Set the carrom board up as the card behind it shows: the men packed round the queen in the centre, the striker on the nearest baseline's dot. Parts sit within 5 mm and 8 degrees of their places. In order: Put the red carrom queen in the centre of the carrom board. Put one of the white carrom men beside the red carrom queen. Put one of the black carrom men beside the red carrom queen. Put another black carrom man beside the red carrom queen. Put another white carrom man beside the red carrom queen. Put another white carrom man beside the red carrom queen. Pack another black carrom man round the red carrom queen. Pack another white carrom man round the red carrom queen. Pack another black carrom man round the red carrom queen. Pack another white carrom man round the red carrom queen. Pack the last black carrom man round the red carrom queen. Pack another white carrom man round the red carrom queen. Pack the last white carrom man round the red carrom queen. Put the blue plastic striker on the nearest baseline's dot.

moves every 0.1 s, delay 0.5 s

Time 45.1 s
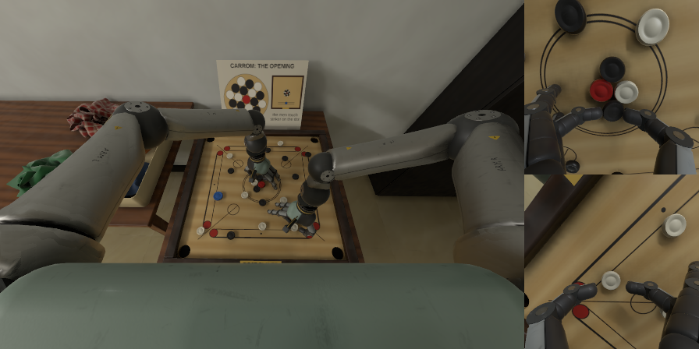C557 R532663299491599490424500565037t500472629i523603629m500526630r477601631e605561312 L500667353507600498407508535026t500524629i523422644m500480630r477421644e436564323 E500557

R499502499t500509500m500492500 L492478491500496500500i500487492m500498500r500485489
R500501499t500502500m500499500r500501499 L484483483500492500500i500491493r500489492
Rt500501499i500498502m500497499r500499500 L477489476501488501500i500494495
Rt500502498i500495504m500494497r500497503 L470495468500484501500r500496496
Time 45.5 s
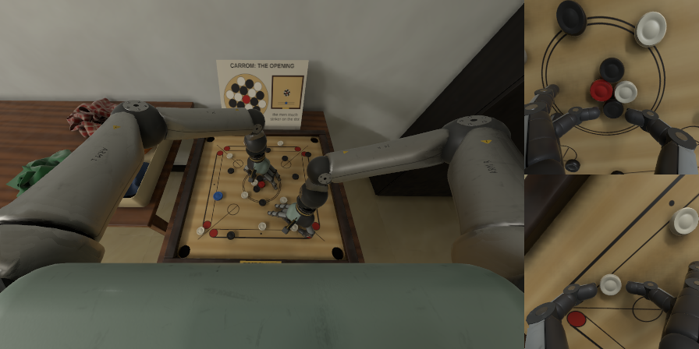C557 R532668300491599489424500565036t500472629i523603629m500526630r477601631e604564311 L500665352507600498407507535035t500528629i523416641m500475630r477415641e436562323 E500557

Rt500503498i500494505m500493497r500493506 L464498463500481501500
R500500499i500494505r500491507 L461500460500479501500r500497497e461497488
R500498499t500503499i500494505m500496499 L462500459500479501500e465489488
R501493499i500494505r500493506 L463499460499480501500
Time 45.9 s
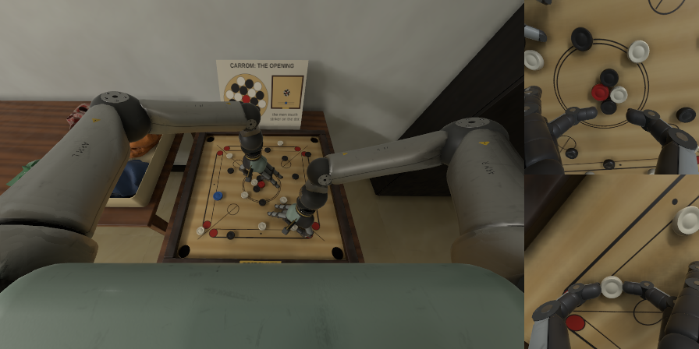C557 R532668300490599490424499565028t500477629i523602629m500522630r477602630e604565311 L494658346506600499403506523037t500528629i523401632m500474630r477401632e426559322 E500557

R501487499t500503499i500497502r500494505 L462500459499480501500
R498481504500501500500t500504499m500495499r500495504 L462500460499480502500
R495478510500503500500t500505498i500499500m500494498r500497502 L462500460499480502500r500496496e470493482
R491479519500506500500t500506498i500496503m500493498 L463500461499480501500e469488480
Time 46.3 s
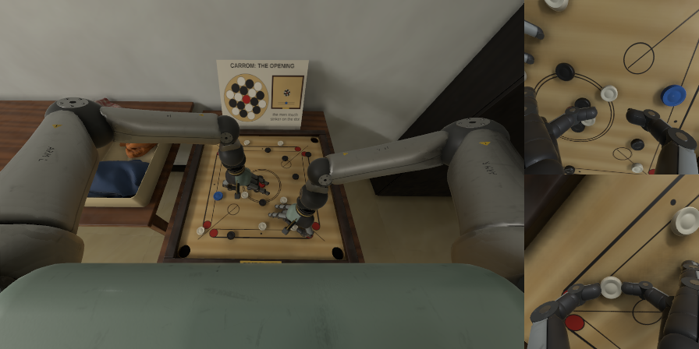C557 R532668300490599491424499565025t500477628i523596635m500520629r477598633e605565311 L478658330505600501400505494037t500528629i523398629m500473630r477401632e409558317 E500557

R487483529501509501500i500493504r500498501 L464501461499480501500
R483490540501511501500m500492497e488491508 L469508466499483501500
R479496547501513501500i500497502r500501499e483496510 L474514472499486501500
R478499550502515502500i500496502e480500510 L482513481499490501500
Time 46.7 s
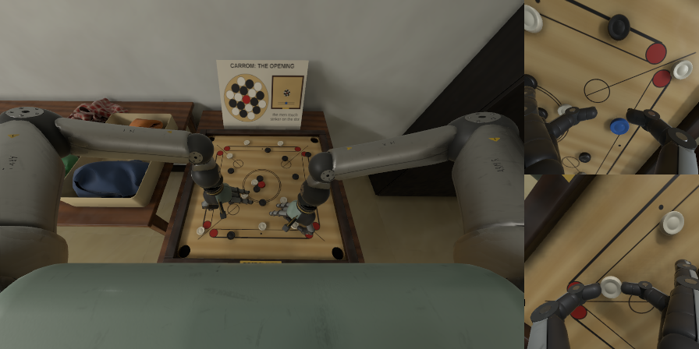C557 R531661302490599491425499566024t500478629i523592638m500520630r477592638e605560312 L461658313502600501407502464037t500528629i523398629m500473630r477400632e393557308 E500557

R479500549503515502500e478502510 L490508488500494501500
R479501550503514501500i500498501e476503510 L496503494
R480504548502513501500i500498501e473505510
R482509542502512501500e475506508
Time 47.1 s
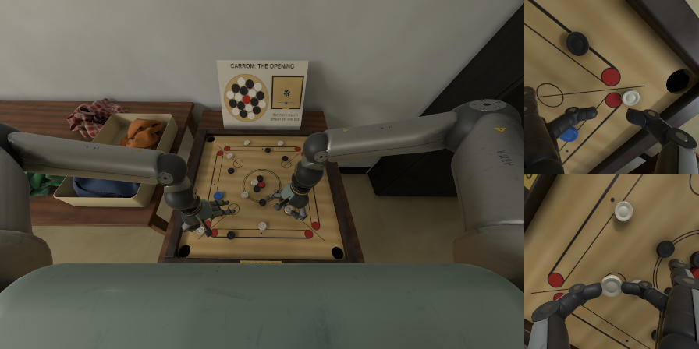C557 R524656319487599494437497578024t500478629i523585642m500520630r477585642e600557315 L448661298501600500420501440037t500528629i523398629m500473630r477400632e381558298 E500557

R486513533503510501500
R490511522502507501500
R495507512502504501500
R498503505
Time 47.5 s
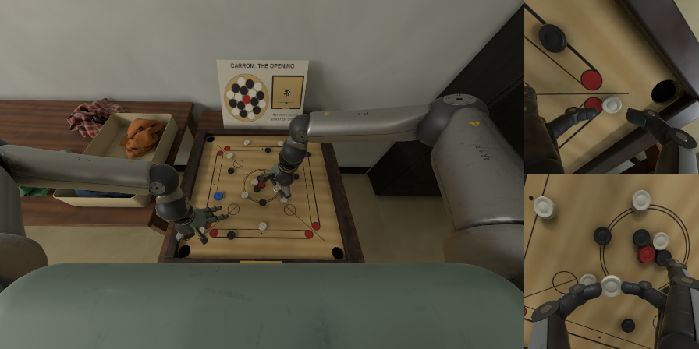C557 R514657341485599499455494589024t500478629i523582643m500520630r477584643e589558319 L445663295500600500423500436037t500528629i523398629m500473630r477400632e378560295 E500557

R500500500501501500500
R501499499
hold
hold
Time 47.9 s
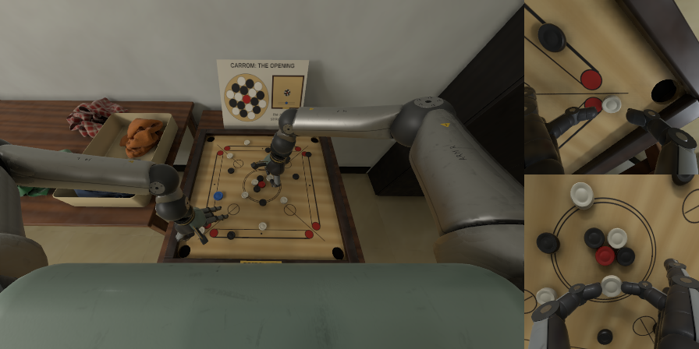C557 R509661352484599503466491594024t500478629i523581644m500520630r477584643e582561321 L445663295500600500423500436037t500528629i523398629m500473630r477400632e379560295 E500557

hold
hold
L502499500
hold
hold
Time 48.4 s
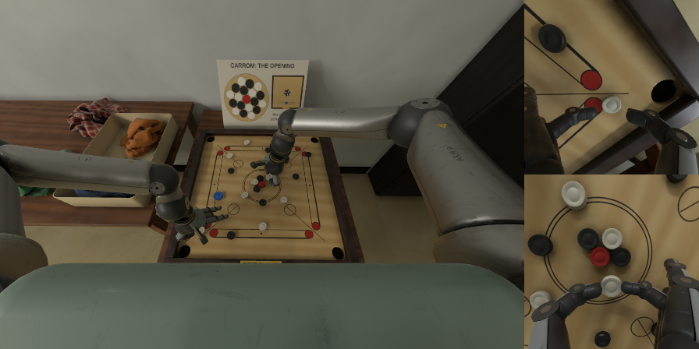C557 R509662353484599504467491594024t500478629i523581644m500520630r477584643e582561321 L445663295500600500423500436037t500528629i523398629m500473630r477400632e379560295 E500557

hold
R498504498 L501506499
R495509498 L501512500
R494511498 L501512500
R495508498t500504498i500499500m500494498r500504498 L500509500t500498500m500502500r500497497
R497505498t500501499m500498499r500501499 L500506499t500494500m500505500
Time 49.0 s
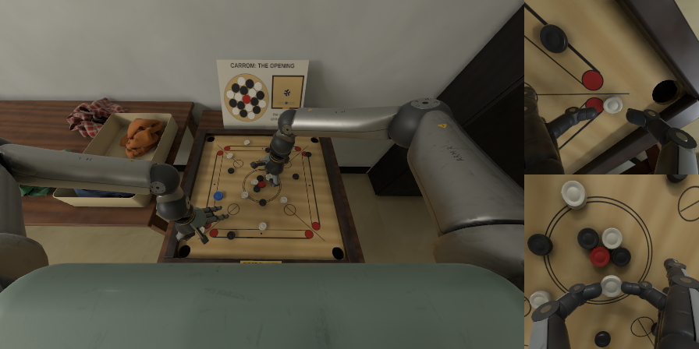C557 R509662353484599504467491594024t500478629i523581644m500520630r477584643e582561321 L445663295500600500423500436037t500528629i523398629m500473630r477400632e379560295 E500557

R500502499t500499500i500501500m500501500r500499500 L501502499t500491500m500508500
R501501499i500501500r500502499 Lt500495500m500501500
Rt500498500r500499501 L501501499t500500499i500501501m500502499r500498498
R501499499m500502500 Lt500499498i500506505m500506497r500501501
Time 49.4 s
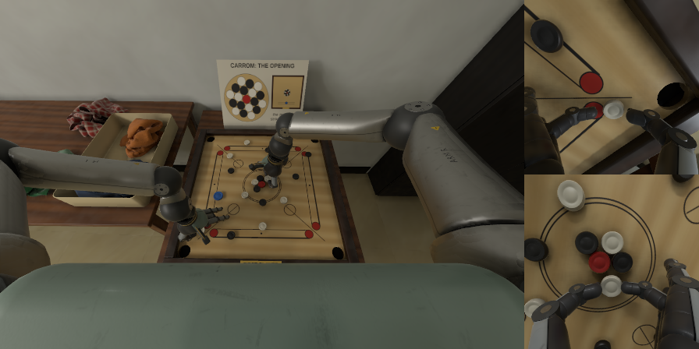C557 R507665352484599504467491594024t500478629i523581644m500520630r477584643e579564321 L445668295500600500423500436037t500528629i523398629m500473630r477400632e380563295 E500557

R500497499t500496500i500504498m500504500r500501500 L500500499t500498498m500508497r500505504
R500492499t500495500i500509494m500505500r500506496 Li500506505r500507506
R501486500i500512493r500507495 L500498499t500495499i500506505m500507498r500508506
R506481503i500512492m500503500r500511492 L500492498i500506505r500506505
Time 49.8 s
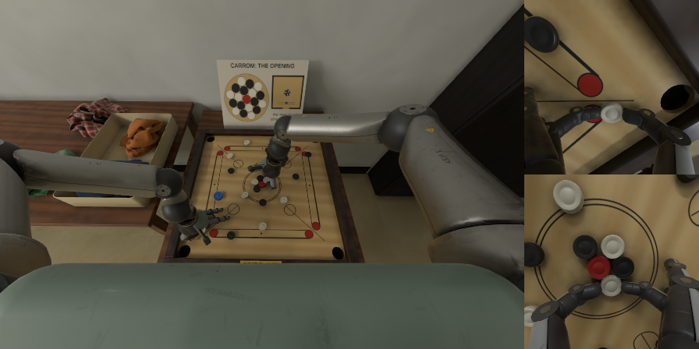C557 R506667352484599504467490594025t500478629i523581644m500520630r477587641e579565321 L445669295500600500423500436027t500523629i523398629m500477630r477400632e380563295 E500557

R511479506499500500500i500511492r500507495 L501486499i500506505r500506505
R521481513i500505496e510484500 L505481503t500494498i500507505m500507498r500507504
R531486520498500500500i500504497r500504496 L511478506r500504503
R540492528498500499500i500504497r500504496 L520481512500500500500
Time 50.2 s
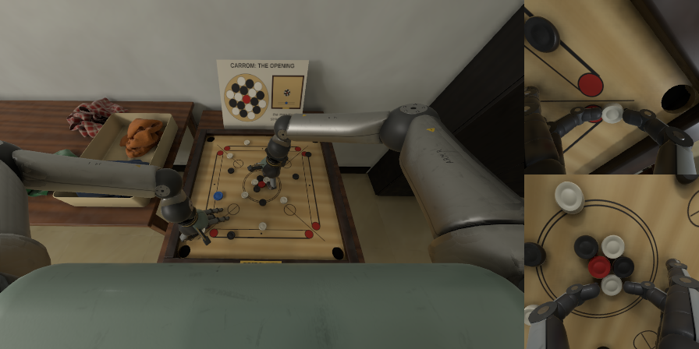C557 R506664352484599504467490594033t500474629i523587641m500524630r477589640e580563321 L445668296500600501423501436025t500523628i523402633m500480629r477402634e379563295 E500557

R547498533498500499500i500504496r500506495 L530487518500500499500t500494497i500503502e525491525
R550500535498500499500 L539493526501500499500e537494531
R551500535498500499500i500504496 L546497531e543498533
R549503534498500499500i500504496 L548499531501500499500e543502528
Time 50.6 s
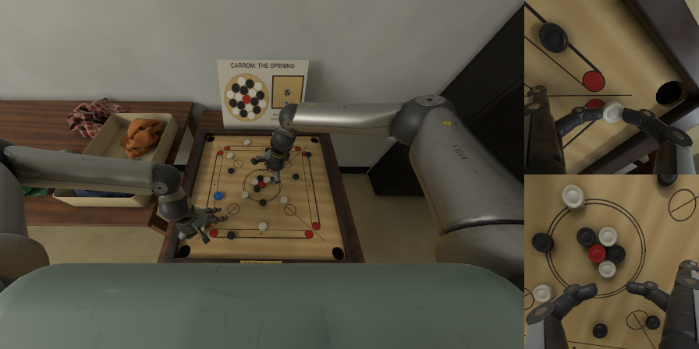C557 R513656357484599503467491594037t500472629i523598634m500526630r477596635e585557321 L447662296500600501423501436024t500523629i523409639m500481629r477412641e381559297 E500557

R549505534498500499500i500504496 L549499531e544501525
R543509529498500499500 L549499531502500498500
R534512523 L548499532
R523510516500500499500 L548501532
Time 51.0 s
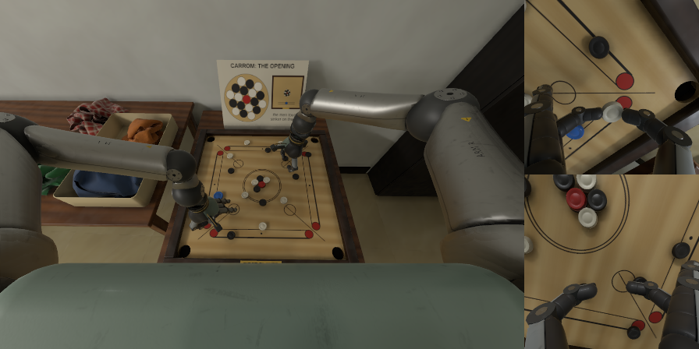C557 R533656371485599500467495594037t500472629i523598633m500527631r477603629e588555320 L460658306501600501423502436024t500522629i523413641m500481630r477411640e395557310 E500557

R513506508i500504496 L546503529502500498500
R506502503 L541508526
L533512521e535506505
R499499498500500500500 L522510514501500499500
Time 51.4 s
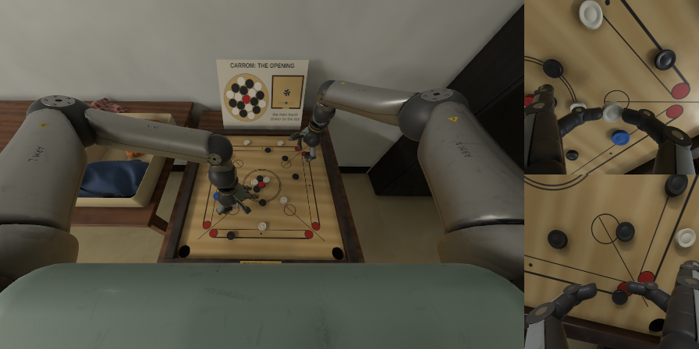C557 R553659385486599496466499594037t500472629i523598633m500527631r477603629e580558322 L482657320503600503423504436024t500522629i523413641m500481630r477411640e415558319 E500557

Ri500504496 L513505509
L505502504
Ri500506494
hold
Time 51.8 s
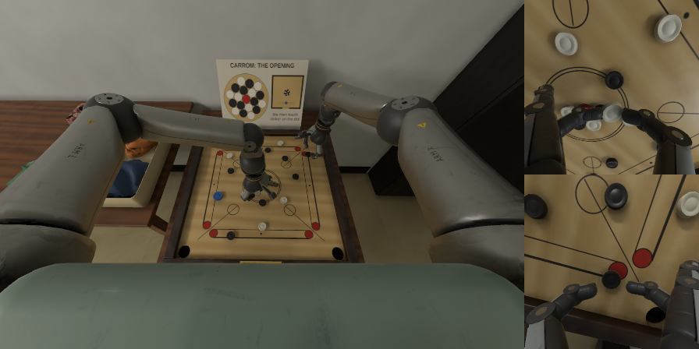C557 R558662389486599496466499594037t500472629i523598633m500527631r477603629e575561322 L501660332504600503423506436024t500522629i523413641m500481630r477411640e432560322 E500557

hold
Ri500504496
hold
hold
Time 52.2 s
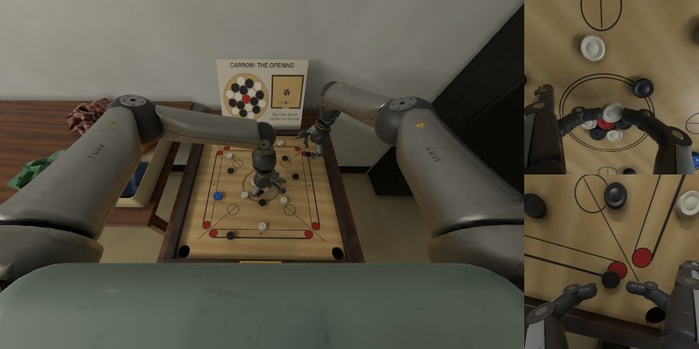C557 R558662389486599496466499594037t500472629i523598633m500527631r477603629e575561322 L506663336505600504423506436024t500522629i523413641m500481630r477411640e436561323 E500557

hold
R499498497
R498498496i500504496 L498499499
hold
R499498497 Lm500506499
hold
Ri500504496
L499500499
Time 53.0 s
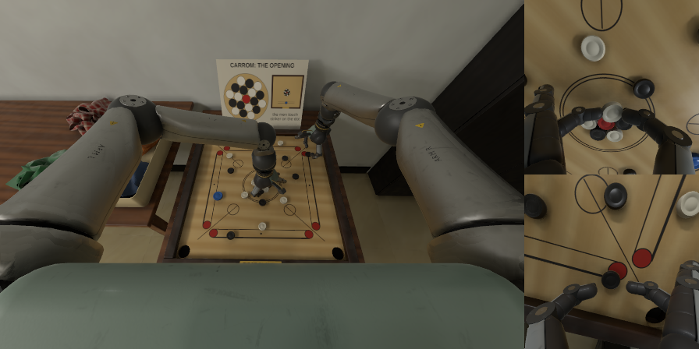C557 R558661389486599496466499594037t500472629i523598633m500527631r477603629e575561322 L506663336505600504423507436024t500522629i523413641m500481630r477411640e436561323 E500557

L498503499
L497507500
Ri500504496 L496509501
L496508502t500495497m500506498
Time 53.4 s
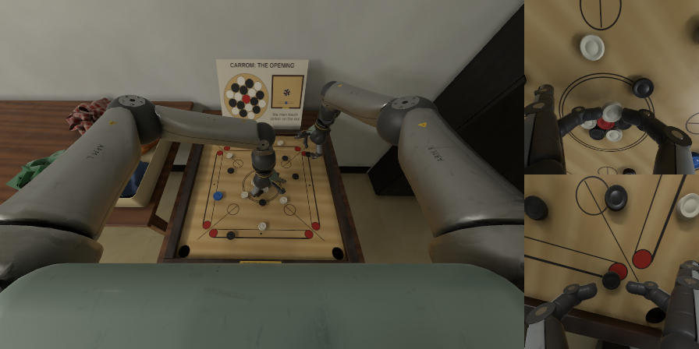C557 R558661389486599496466499594037t500472629i523598633m500527631r477603629e575561322 L506663336505600504423507436024t500522629i523413641m500481630r477411640e436561323 E500557

L497506502t500498499m500502499
L498503501t500501500m500500501
Ri500504496 Lm500499500
Lt500502500
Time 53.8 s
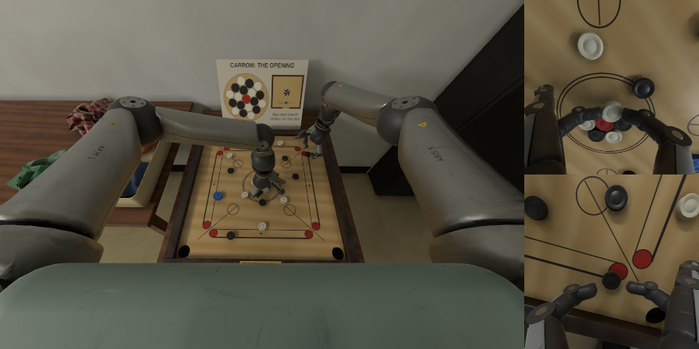C557 R558661389486599496466499594037t500472629i523598633m500527631r477603629e575561322 L505665336505600504423507436024t500522629i523413641m500481631r477411640e435563322 E500557

Lm500499499
L499498499t500504500m500497499
Ri500504496 L500493499t500506500i500497498m500494499r500496497
L500487498t500504500i500491494m500495500r500491494
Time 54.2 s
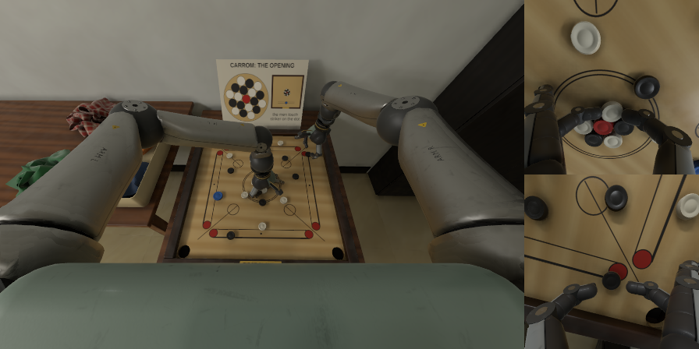C557 R558661389486599496466499594037t500472629i523598633m500527631r477603629e575561322 L504667337505600504423507436025t500522629i523413641m500479631r477411640e435564322 E500557

L499481494499499500500i500492494
L498480488497498499500i500492494r500495496
Ri500504497 L498490478493496498500i500492494r500492494
L497502470490495497500i500493494
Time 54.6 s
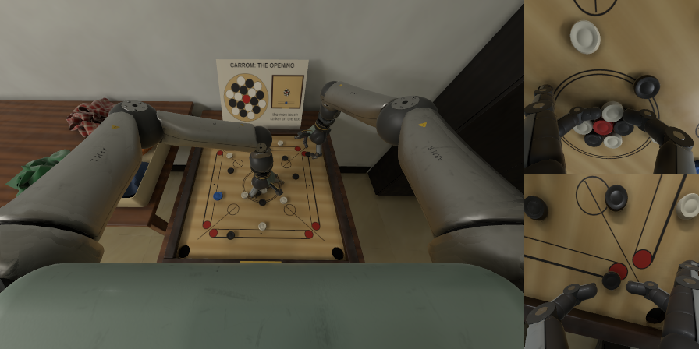C557 R558661389486599496466499594037t500472629i523597634m500527631r477603629e575561322 L504667337505600504423507436030t500525629i523413641m500477630r477411640e435563322 E500557

L497508473491496498500
Ri500504496 L498506482494497498500i500497497r500497498e496506498
L499503491i500496496
Ri500504497 L499501496
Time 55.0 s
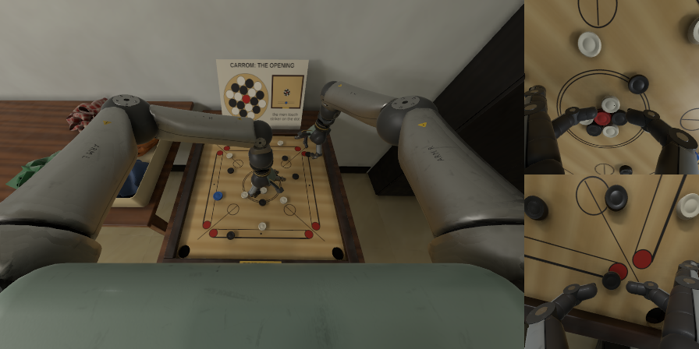C557 R558661389486599496466499594037t500472629i523597634m500527631r477603629e575561322 L504660334506600501425506434037t500528629i523404635m500473630r477404635e431561322 E500557

Ri500502498 Li500497498
Ri500503497 Lr500498498
Li500497497r500498498
hold
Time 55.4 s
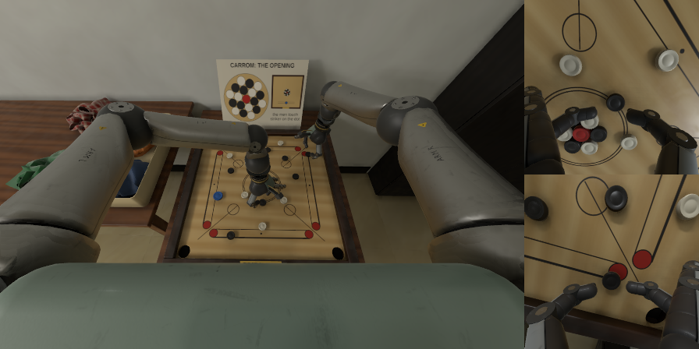C557 R558662389486599496466499594037t500472629i523600632m500527631r477603629e575561322 L503663324510599491429500430037t500528629i523401632m500473630r477397629e428564321 E500557

Li500499499
hold
L500500500
L499505500
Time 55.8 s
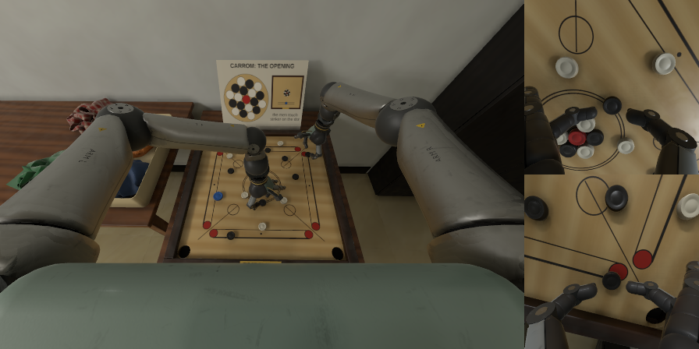C557 R558662389486599496466499594037t500472629i523602630m500527631r477603629e575561322 L503663324510599490429500430037t500528629i523399630m500473630r477399631e428565321 E500557

L499512499
L499513499
L500510499t500498500m500501500r500498498
L499506499t500495500m500505500
L499502499t500492500m500508500
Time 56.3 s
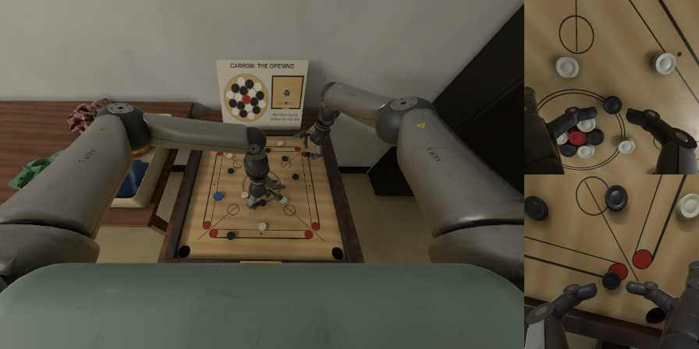C557 R558662389486599496466499594037t500472629i523603629m500527631r477603629e575561322 L503663324510599490429500430037t500528629i523397629m500473630r477399631e428565321 E500557

hold
Lt500499499i500501501m500502499r500499499
Lt500499498i500506505m500504497r500502502
Lt500498498m500507496r500506505
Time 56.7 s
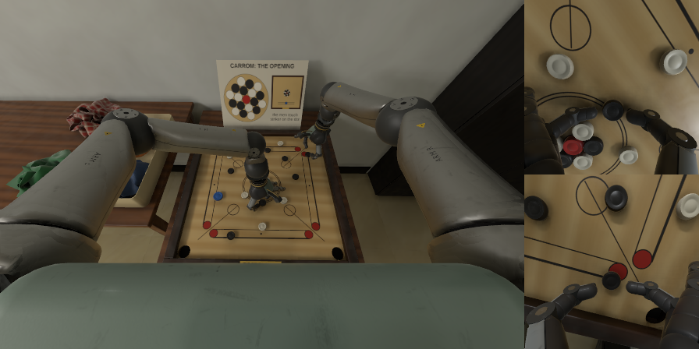C557 R558662389486599496466499594037t500472629i523603629m500527631r477603629e575561322 L503669324510599490429500430036t500528629i523397629m500474630r477399631e429568321 E500557

Li500506505m500506497r500508507
L499498499t500495498i500506505m500507498
L499493498i500506505r500508506
L500487499499499501500t500495499i500507505m500505499r500508506
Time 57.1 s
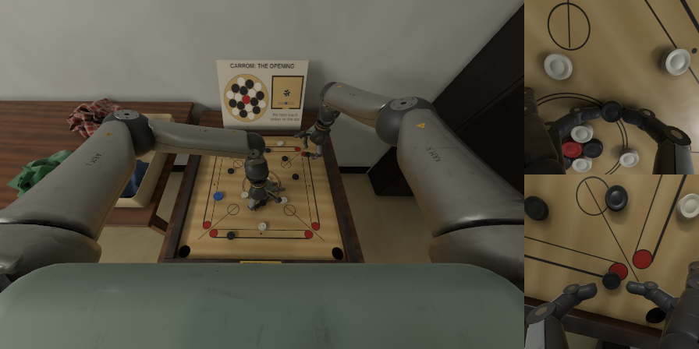C557 R558662389486599496466499594037t500472629i523603629m500527631r477603629e575561322 L503669324510599491429501430027t500523629i523398629m500478630r477399630e429568321 E500557

L502482503499496500500t500494498i500506504m500506498r500505504
L505478508500493499500m500507498
L509479517502486499500i500504502
L515484525503478498500
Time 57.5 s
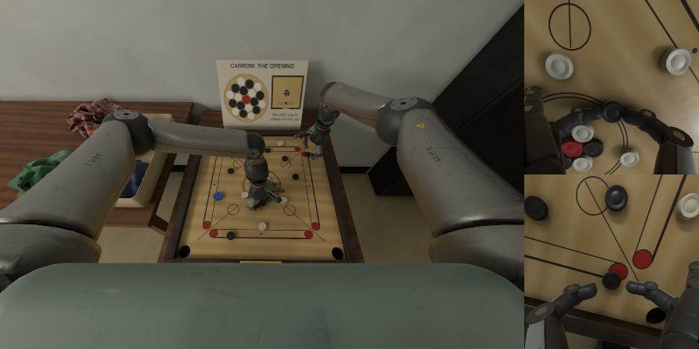C557 R558662389486599496466499594037t500472629i523603629m500527631r477603629e575561322 L503668324510599491429501430025t500523628i523405636m500481629r477403634e428567321 E500557

L517498529504475498500i500504502e510502501
L517511529504475498500i500505502r500501500e514509500
L513514522503481498500e512512499
L508509513503488499500i500505502r500502501e508508499
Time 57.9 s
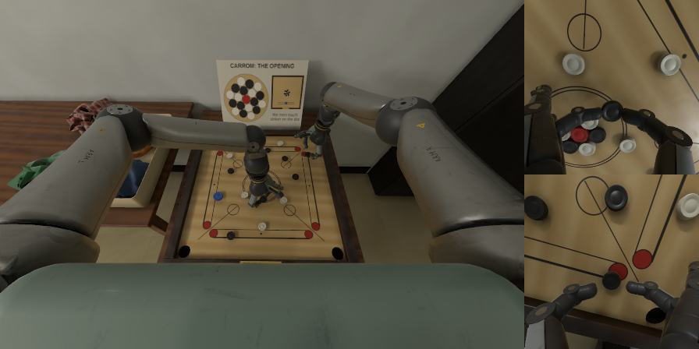C557 R558662389486599496466499594037t500472629i523603629m500527631r477603629e575561322 L504660327512599492435501424024t500522629i523412640m500480630r477411640e428564321 E500557

L503504506502494500500i500504502r500505503
L500501501
hold
hold
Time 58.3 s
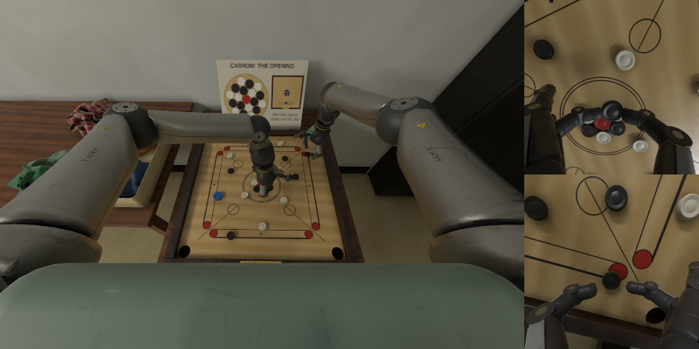C557 R558662389486599496466499594037t500472629i523603629m500527631r477603629e575561322 L512661339515599501466507406024t500522629i523418643m500480630r477412640e433567322 E500557

hold
L498504499
L496508499
L496509499
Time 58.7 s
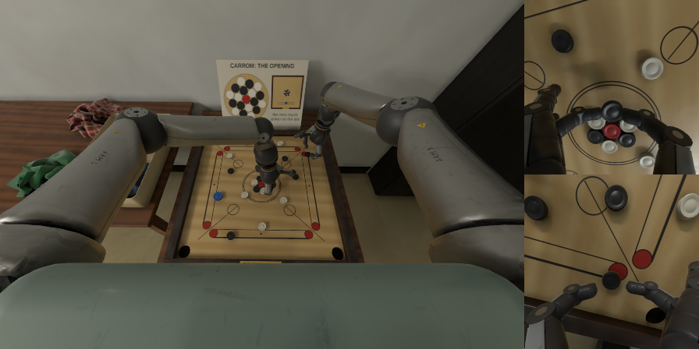C557 R558662389486599496466499594037t500472629i523603629m500527631r477603629e575561322 L513663342515599504474508404024t500522629i523422645m500480630r477416643e435567322 E500557

L498508500t500496498m500505499r500501500
L499506500t500498499m500502499
L499503499t500501500m500499500r500499500
Lr500501501
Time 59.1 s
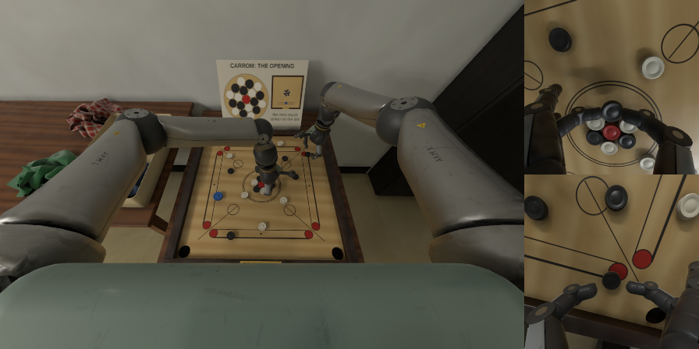C557 R558662389486599496466499594037t500472629i523603629m500527631r477603629e575561322 L512665342515599504473508404024t500522629i523422645m500480630r477417643e434569321 E500557

Lt500502500m500499500r500501501
Lt500502500r500501500
L500500499t500504500m500497499
L506500497t500505500m500496499r500502501
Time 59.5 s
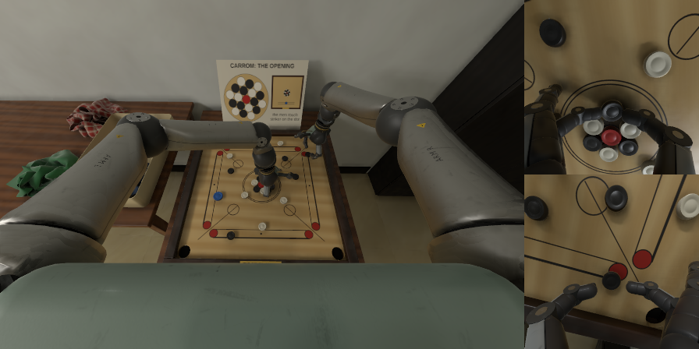C557 R558662389486599496466499594037t500472629i523603629m500527631r477603629e575561322 L512668343515599505473509404025t500522629i523422645m500480630r477416642e434570321 E500557

R500500498 L512500495498500500500t500497500i500475484m500501500r500483487
R501506498 L513501495497500500500t500493500m500504501
R501512498 L511502496496500501500t500493500m500504501
R500512498 L507500497m500504500r500494495
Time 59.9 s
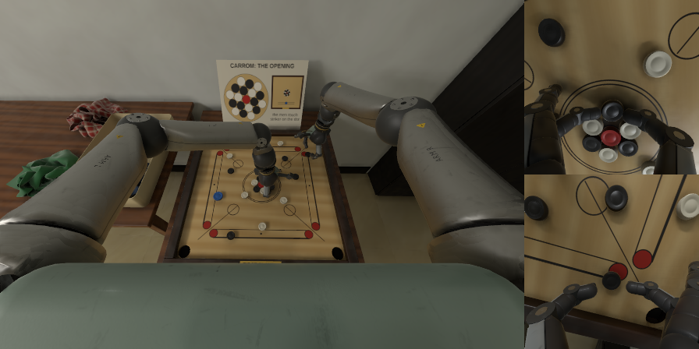C557 R558662389486599496466499594037t500472629i523603629m500527631r477603629e575561322 L512668342515599505473509404029t500525629i523422645m500478630r477415642e434570321 E500557

R500508497t500502500m500498500 Lm500505500
R499504497t500505500m500495500 L499499499t500498500
R499502497t500509500m500492500 L497499500t500498500
Rt500505500m500499500 L492499501t500501500m500501500
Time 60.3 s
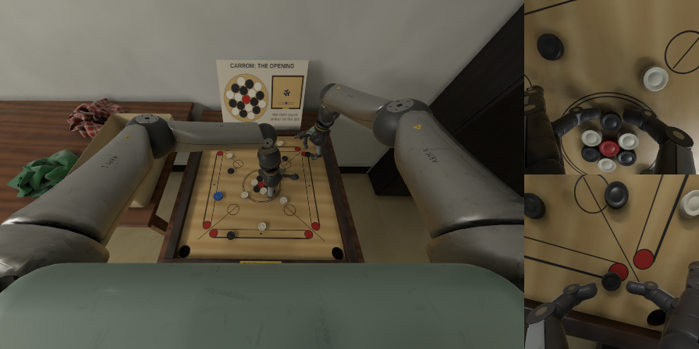C557 R558665389486599496466499594037t500472629i523603629m500527631r477603629e573564322 L517669341514599501473505404024t500521629i523400631m500480630r477400631e440571321 E500557

Rt500501499i500498502m500497498r500499501 L489499502t500499499i500501501m500504499r500503502
Rt500501498i500494505m500494497r500496504 L490499502t500498500i500500499m500501500r500500501
R500499497t500502498m500492497r500492507 L494499501t500499499m500502499
Ri500494505 Lt500496499i500502501m500504498r500502502
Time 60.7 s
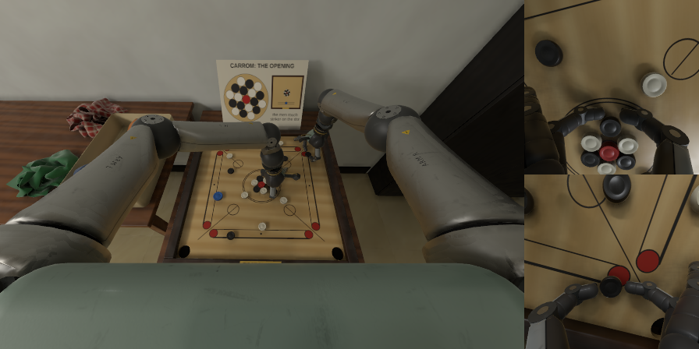C557 R558668389486599496466499594029t500476629i523603629m500522631r477603629e571566322 L517669341514599501473504404017t500519629i523398630m500484630r477397629e441571321 E500557

R500497496t500504499i500494505r500492506 L499498499t500495498i500504503m500507497r500506505
R500492496i500493505m500495499r500492507 L502493498i500505504r500506505
R499486495t500505499i500493505m500494499 L504486497i500502501m500503499r500505504e502491502
R496480493t500506498i500494504r500493505 L500480494500503500500t500502500i500497497m500496501r500501501e498487503
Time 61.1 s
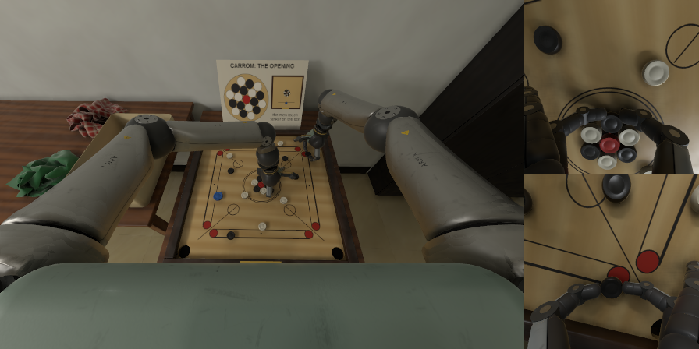C557 R558668390486599496466499594026t500477628i523598633m500520629r477602630e571566322 L514668342514599501473504404014t500518629i523400631m500486630r477398629e438571321 E500557

R492477489i500493504m500493498r500493504 L494477490500508501500t500509502m500488503r500496497e494486503
R484479482500500500500t500506497i500495503m500492497r500494504 L487481483500514502500t500514502i500489491m500483503r500494495e490487502
R476483475501500500500t500506497i500496502r500494503 L480485476500521502500t500512502i500489491m500486502r500495496e485487501
R468489468502500501500i500496502r500494503 L473492468500528503500m500491501r500497497
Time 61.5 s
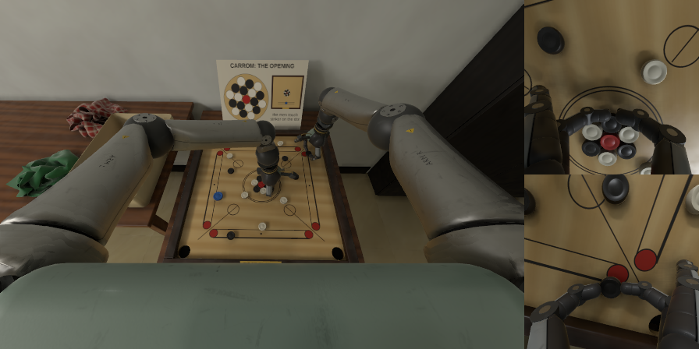C557 R558665389486599496466499594024t500477629i523591638m500519630r477593637e574563322 L515666341515599501473504404004t500514627i523408638m500492627r477404634e438569321 E500557

R461495463502500501500e519498493 L469498461500533503500
R459498462502500501500i500497502r500495502e511499495 L467500459501536503500t500502500i500497498
R459500462502500501500 L467500460501536503500i500496496r500497497
R459503461502500501500 L467500459501536503500e484492497
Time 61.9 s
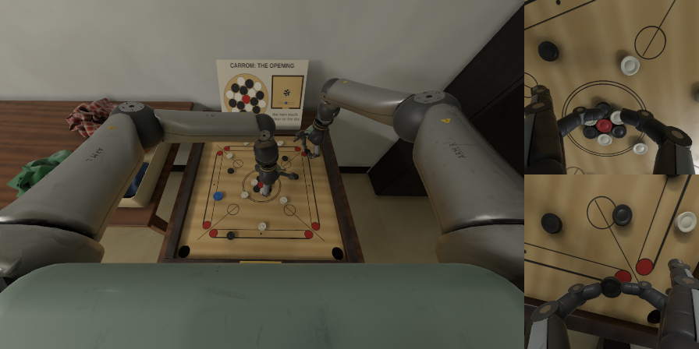C557 R551656383486599497466498594024t500478629i523585642m500519630r477586641e585556320 L509657335512599498454504411029t500524629i523404635m500477630r477399631e432563322 E500557

R460507462502500501500i500500499r500498501 L467500459502535503500r500496496e488482499
R466510468 L468500459503535503500r500496496e491481500
R473511474501500502500 L469502460502534502500e490490498
R481509481i500497501 L472508465502530502500e489504497
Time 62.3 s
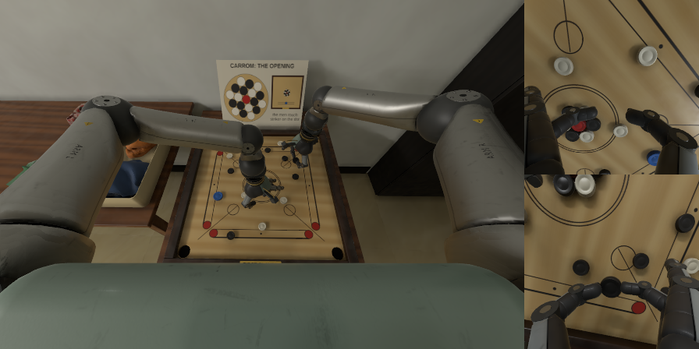C557 R535656367485599501466494594024t500478629i523581644m500519630r477580644e593556318 L496657318506600496415503447037t500528629i523400631m500474631r477401632e423560321 E500557

R488505488 L477514471502525501500e491512496
R494502495 L484513480501517501500e493514496
L491508489500510501500e492512497
R501500499501500500500 L496503494500504500500
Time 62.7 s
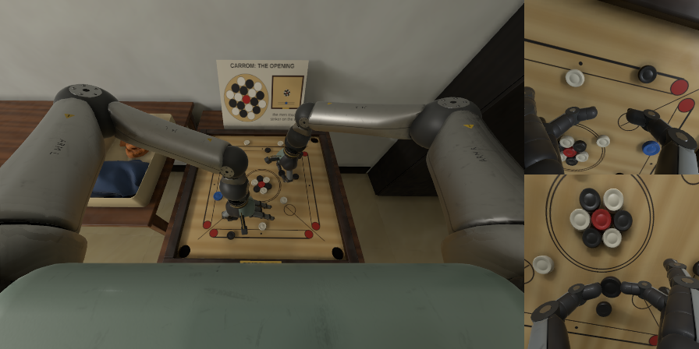C557 R520660353484599503467492594024t500478629i523581644m500519630r477578645e591560318 L482658300501600498400501498037t500528629i523397629m500474631r477400631e418554320 E500557

hold
hold
L501500499
hold
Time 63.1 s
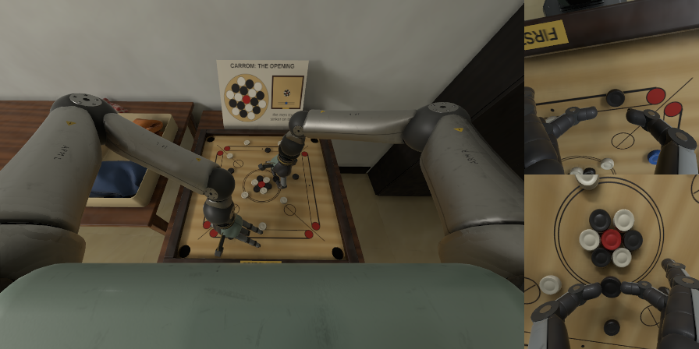C557 R516662350483599503467491594024t500478629i523578645m500519630r477578645e589562319 L474663291500600500403500526037t500528629i523397629m500474631r477400631e415559319 E500557

hold
hold
hold
hold
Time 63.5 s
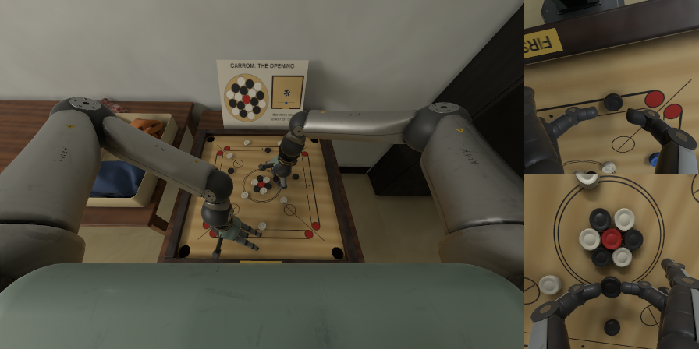C557 R516662350483599504467491594024t500478629i523578645m500519630r477578645e590562318 L474663291500600500404500526037t500528629i523397629m500474631r477400631e414559319 E500557

R500499501
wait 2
Rt500507497m500493498
hold
R500500499 L500501499
R498505499 L500507499
